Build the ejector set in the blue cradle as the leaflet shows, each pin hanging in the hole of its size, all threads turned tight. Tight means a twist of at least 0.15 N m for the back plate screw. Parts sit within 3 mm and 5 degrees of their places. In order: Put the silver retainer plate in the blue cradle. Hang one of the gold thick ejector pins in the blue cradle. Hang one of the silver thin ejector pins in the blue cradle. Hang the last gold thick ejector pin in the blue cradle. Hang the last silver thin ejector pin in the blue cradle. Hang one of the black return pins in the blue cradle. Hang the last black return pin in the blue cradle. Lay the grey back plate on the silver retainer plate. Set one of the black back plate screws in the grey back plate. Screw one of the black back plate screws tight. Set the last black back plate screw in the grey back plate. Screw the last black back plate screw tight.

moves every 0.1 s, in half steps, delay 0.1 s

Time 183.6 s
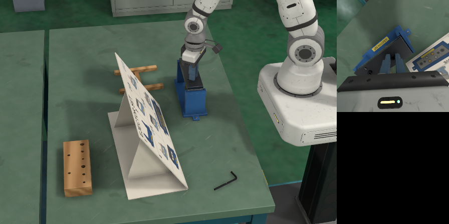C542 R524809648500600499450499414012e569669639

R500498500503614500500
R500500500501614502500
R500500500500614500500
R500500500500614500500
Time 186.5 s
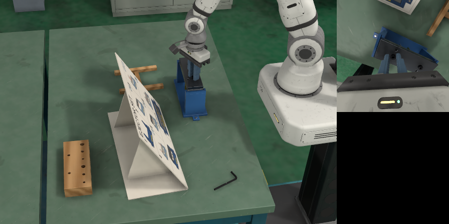C542 R525809648500600500430500572017e569669638

R500500500500386500500
R500500500500386500500
R500500500499386498500
R500500500499386498500
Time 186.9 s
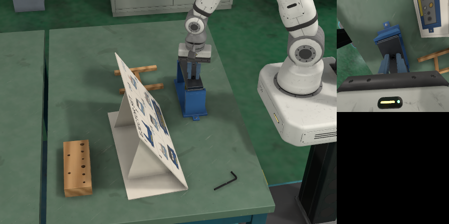C542 R524809648499600500400499498017e569669638

R500500500500386500500
R500500500500386500500
R500500500500386500500
R500500500500386500500
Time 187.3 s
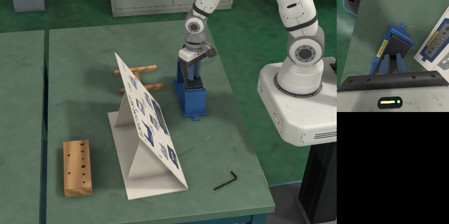C542 R524809648500600500434500425017e569669638

R500498500500386500500
R500498500500386500500
R500500500499386498500
R500500500499386498500
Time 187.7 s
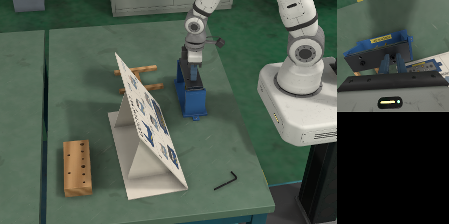C542 R524809648500600500510500400017e569669638

R500500500500386500500
R500500500498386501500
R503500500500386500500
R501500502500386500500
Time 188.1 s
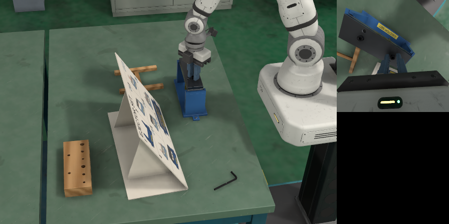C542 R524809648500600500579500439017e569669638

R500498500500386500500
R500498500500386500500
R500500500500386500500
R500500500500386500500
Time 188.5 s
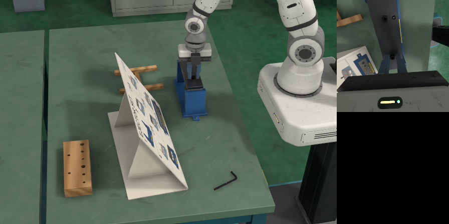C542 R525809648500600500599500517017e569669638

R500500500498386501500
R500500500497386500500
R500500500500410500500
R500500500500454500500
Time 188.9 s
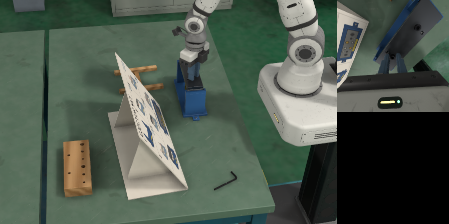C542 R525809648500600500556500583017e569669639

hold
hold
R500500500500500500483
hold
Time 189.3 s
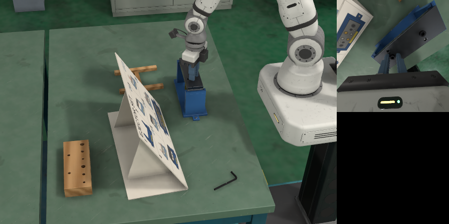C542 R525809648500600500546500589017e569669639

hold
hold
hold
hold
R500500500500524500500
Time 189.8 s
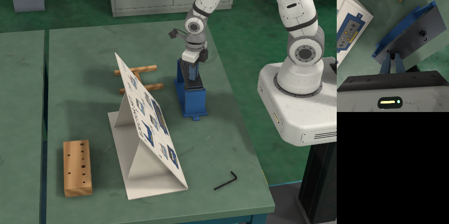C542 R524809648500600500546500589012e569669639

R500500500500568500500
R500500500500602500500
R501500502502614499500
R501500502502614499500
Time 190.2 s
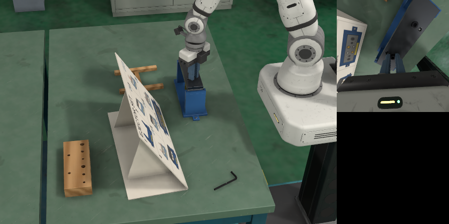C542 R524809648500600500578500563012e569669639

R501500502502614499500
R501500502500614500500
R501500502502614499500
R501500502502614499500
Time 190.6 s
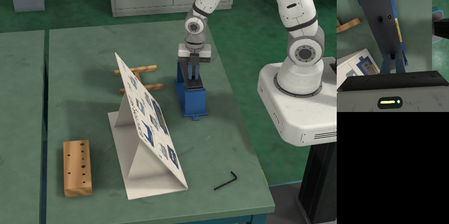C542 R524809648499600500599500486012e569669639

R501500502502614499500
R501500502500614500500
R501500502500614500500
R503500500502614499500
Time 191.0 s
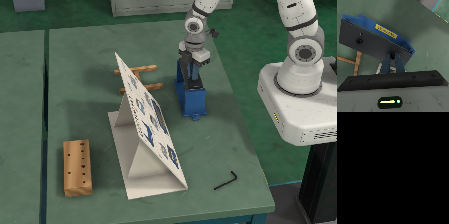C542 R524809648500600500557500418012e569669639

R503500500502614499500
R503500500500614500500
R503500500500614500500
R503500500500614500500
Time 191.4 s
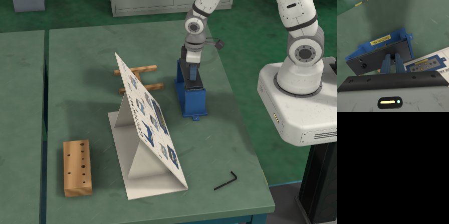C542 R524809648499600500478500402012e569669639

R503500500500614500500
R502500499500614500500
R502500499499614498500
R502500499499614498500
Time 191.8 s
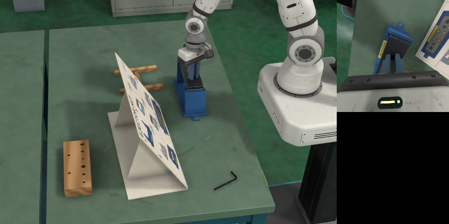C542 R524809648499600500414499450012e569669639

R502500499500614500500
R502500499502614499500
R502500499502614499500
R502500499500614500500
